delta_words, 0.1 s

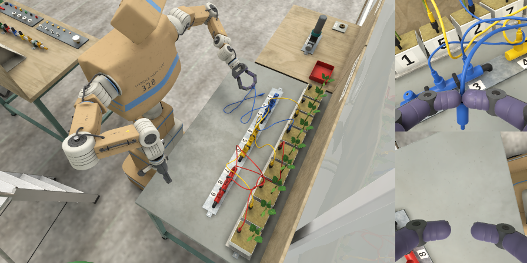R -142 1043 424, 6 100 -4, -60 7 80, 18, tips 0 -18 130, 0 17 130. L 296 1092 943, 63 47 -62, -76 21 -61, 0, tips 0 9 130, 0 -7 131. Base. Camera 2083, 0 85 52, 100 0 0

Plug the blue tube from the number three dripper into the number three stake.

R right 0 open 1t500500500i500500500 L up 15 away 4 tipnear 10 ccw 7 tipright 15 close 1t500492495i500512492 B500500500
